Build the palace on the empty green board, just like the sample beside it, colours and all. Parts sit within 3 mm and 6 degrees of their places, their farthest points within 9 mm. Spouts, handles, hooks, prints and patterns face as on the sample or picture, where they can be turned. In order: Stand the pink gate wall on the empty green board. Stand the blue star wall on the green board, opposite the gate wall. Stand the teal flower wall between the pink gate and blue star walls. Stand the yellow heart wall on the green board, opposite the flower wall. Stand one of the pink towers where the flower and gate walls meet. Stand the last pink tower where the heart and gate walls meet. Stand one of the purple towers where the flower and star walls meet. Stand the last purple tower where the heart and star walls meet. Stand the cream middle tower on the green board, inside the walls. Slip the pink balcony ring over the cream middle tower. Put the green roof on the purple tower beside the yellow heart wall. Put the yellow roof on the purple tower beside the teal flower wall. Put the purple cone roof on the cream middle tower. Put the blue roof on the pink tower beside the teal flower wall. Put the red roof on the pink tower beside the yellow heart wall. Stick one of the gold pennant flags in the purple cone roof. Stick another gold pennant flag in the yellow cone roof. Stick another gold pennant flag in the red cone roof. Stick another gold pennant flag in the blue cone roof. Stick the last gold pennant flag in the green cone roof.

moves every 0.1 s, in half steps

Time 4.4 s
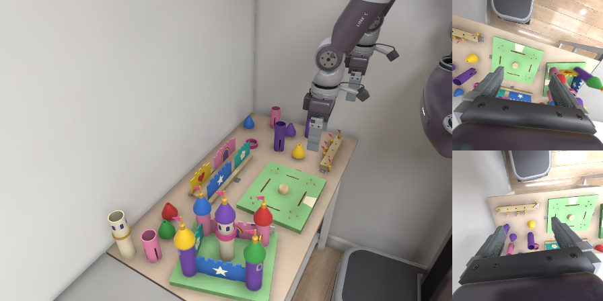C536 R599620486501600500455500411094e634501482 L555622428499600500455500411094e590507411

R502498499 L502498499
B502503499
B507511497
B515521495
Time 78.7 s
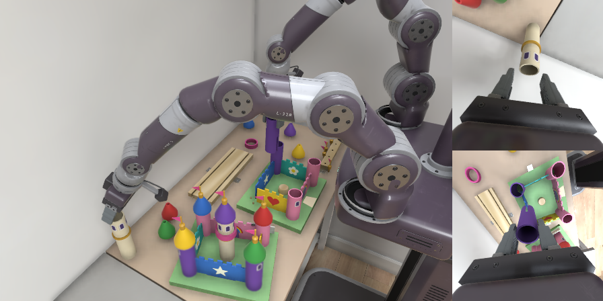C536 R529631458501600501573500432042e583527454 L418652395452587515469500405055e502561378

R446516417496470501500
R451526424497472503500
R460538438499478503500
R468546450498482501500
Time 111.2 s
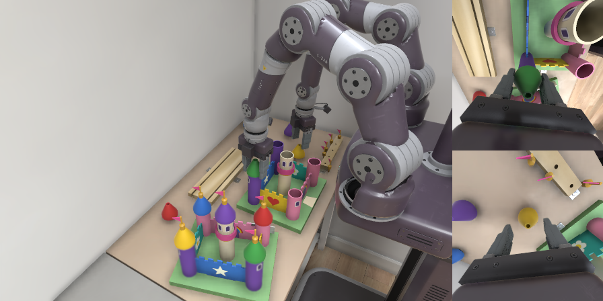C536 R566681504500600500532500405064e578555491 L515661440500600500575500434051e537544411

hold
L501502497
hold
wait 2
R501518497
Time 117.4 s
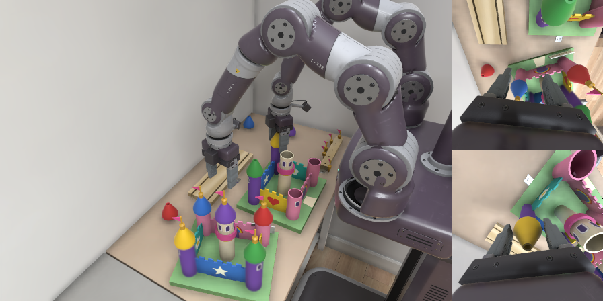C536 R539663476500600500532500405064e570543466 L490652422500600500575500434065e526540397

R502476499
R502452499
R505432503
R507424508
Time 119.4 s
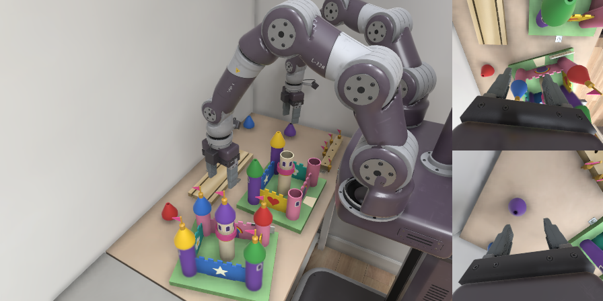C536 R562673537500600499532499405064e584558504 L490652422500600500575500434065e526540397

R516544541
R508532523
R503516508
hold
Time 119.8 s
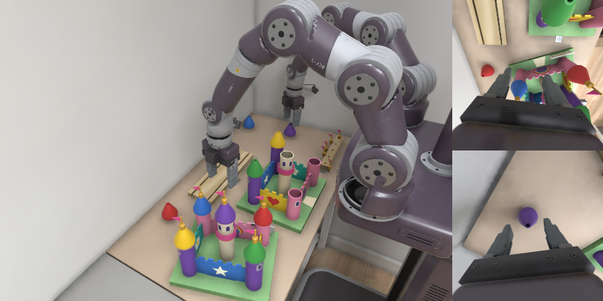C536 R564681543500600499532499405064e585566509 L490652422500600500575500434065e526540397

R501498497
hold
R501502497
R502520499
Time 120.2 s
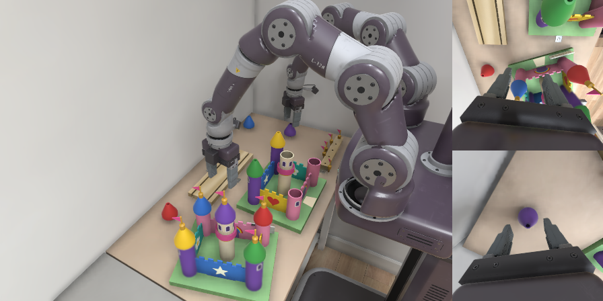C536 R564681543500600500532500405064e585566509 L490652422500600500575500434065e526540397

R502540499
R500552500
R499554498
R501544497
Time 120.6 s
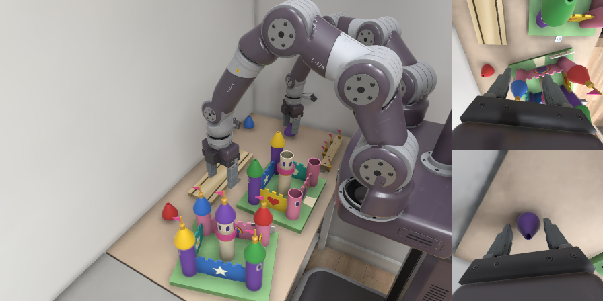C536 R564692543500600499532499405064e583575511 L490652422500600500575500434065e526540397

R501528497
R501512497
hold
hold
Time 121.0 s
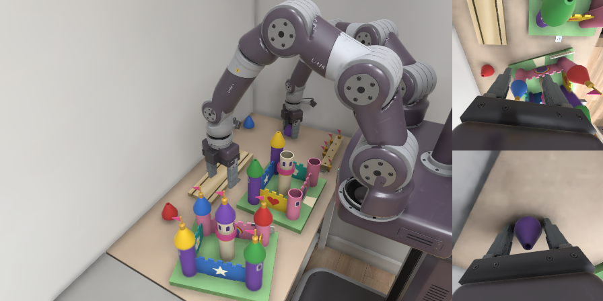C536 R564696543500600500532500405064e583578512 L490652422500600500575500434065e526540397

R500496500500500500482
hold
R501498497
hold
hold
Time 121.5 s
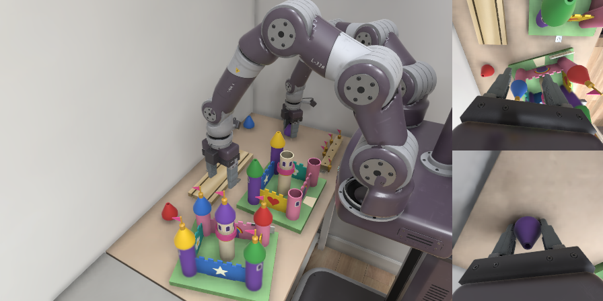C536 R564696543500600500532500405051e583578512 L490652422500600500575500434065e526540397

hold
R501476491
R504452480
R507438453
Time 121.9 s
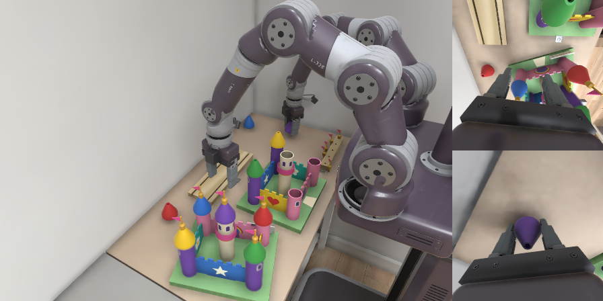C536 R565690541500600500532500405051e583573510 L490652422500600499575500434065e526540397

R509434427
R510436410
R507440403
R502444400
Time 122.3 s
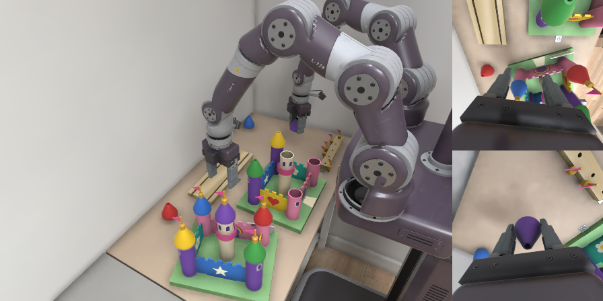C536 R566676522500600501532501405051e583556500 L490652422500600499575500434065e526540397

R500448401
R496448400
R491446399
R487446401
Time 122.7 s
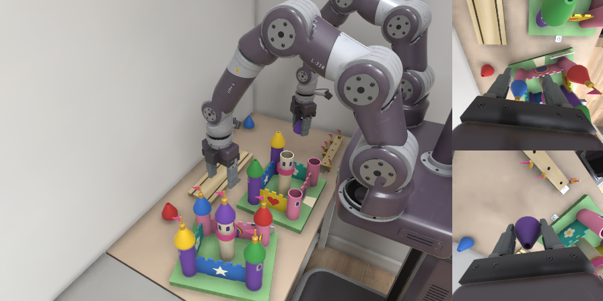C536 R564665501500600501532501405051e583543485 L490652422500600499575500434065e526540397

R484448402
R477448402
R474446403
R470446405
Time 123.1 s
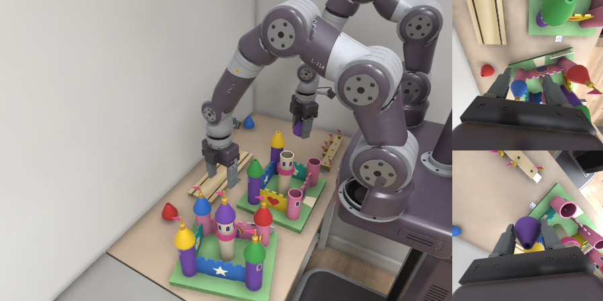C536 R559653480500600501532501405051e585534468 L490652422500600500575500434065e526540397

R466448406
R460450408
R458456409
R458468413496500501500
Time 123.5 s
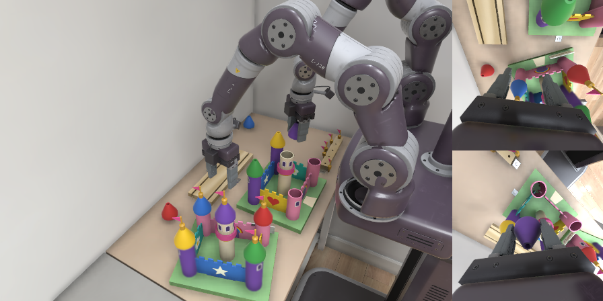C536 R550644461500600501532501405051e588528455 L490652422500600500575500434065e526540397

R459484423
R464504438
R472522455
R483530474
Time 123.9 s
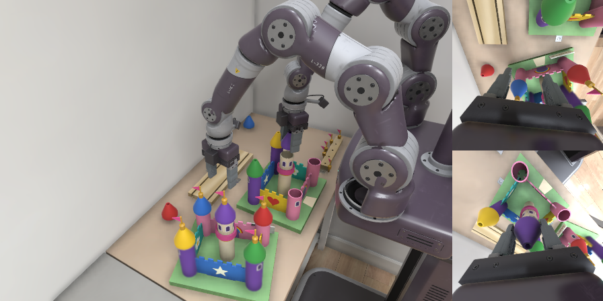C536 R543646450501600500532500405051e583530450 L490652422500600500575500434065e526540397

R492530488
R499518496
R501506497
hold
hold
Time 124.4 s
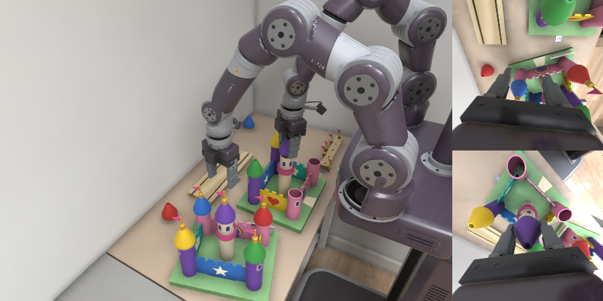C536 R542650449500600500532500405051e579533449 L490652422500600500575500434065e526540397

hold
R503502501
R504506501
R504508499
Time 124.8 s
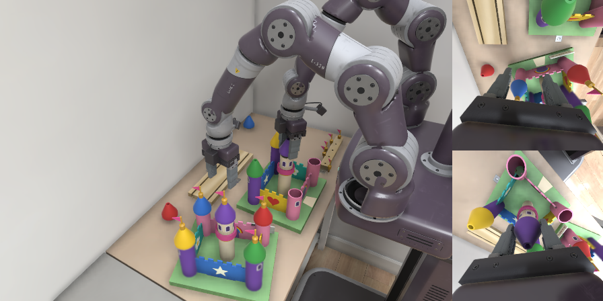C536 R542651449500600500532500405051e579533449 L490652422500600500575500434065e526540397

R502508499
R500510500
R502510499
R502510499
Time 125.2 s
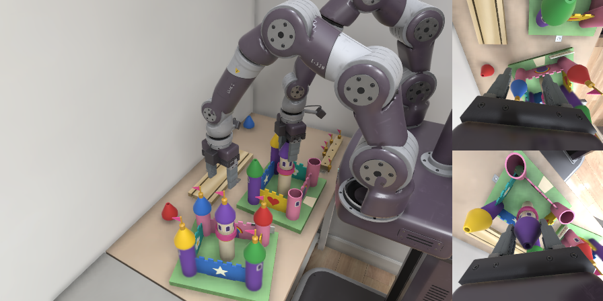C536 R542653449500600500532500405051e577534449 L490652422500600500575500434065e526540397

R503506501
hold
hold
hold
R502500499500500500513
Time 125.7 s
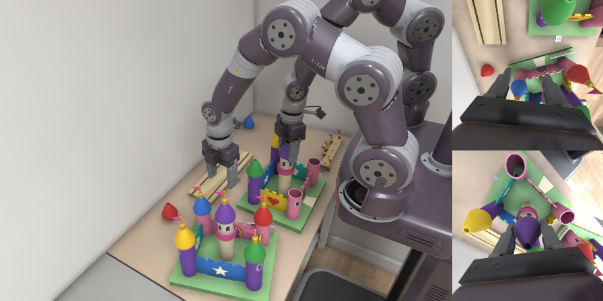C536 R542653449500600500532500405051e577535449 L490652422500600500575500434065e526540397

hold
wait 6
R503500501
hold
hold
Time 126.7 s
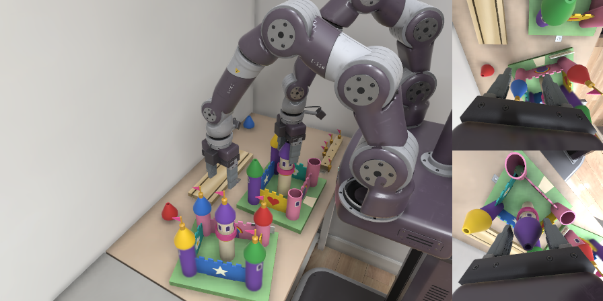C536 R542654449500600500532500405064e577535449 L490652422500600500575500434065e526540397

hold
R502476499 L502480499
R502452499 L502464499
R504434501 L504462501
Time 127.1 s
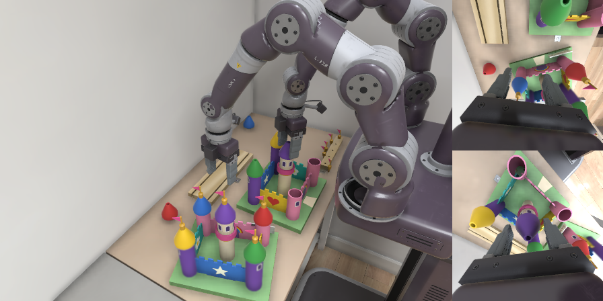C536 R542647449500600500532500405064e580532449 L490647422500600500575500434065e528538396

R504430501 L504470501
R502442499 L502482499
R502460499
R502480499
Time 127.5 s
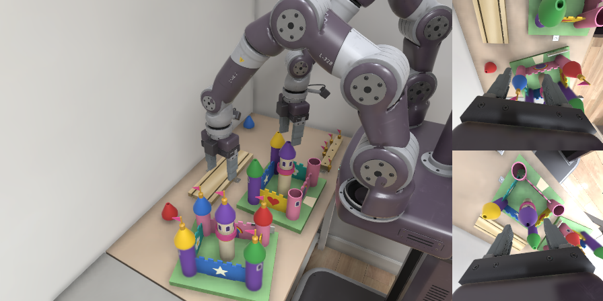C536 R542636449500600500532500405064e588526449 L490644422500600500575500434065e530536395

hold
R502498499
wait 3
L503498501
hold
